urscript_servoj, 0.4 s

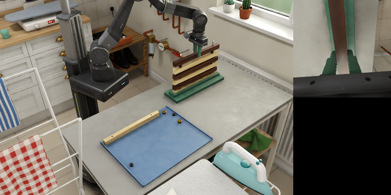R joints -39 42 66 0 73 -32, 551 314 241, 0 0 -100, -95 32 0, 21. Torso joints 509. Base. Camera 1261 -1156 1146, -48 64 -60, 82 57 -4
servoj([-0.6808, 0.7312, 1.1467, 0.0001, 1.2667, -0.5634])
rq_move(205)
set_torso([0.509])
set_base([0.000, 0.000, 0.0000])

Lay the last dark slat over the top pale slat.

servoj([-0.6789, 0.7391, 1.1620, 0.0040, 1.2391, -0.5663])
rq_move(171)
set_base([0.000, 0.000, -0.0001])
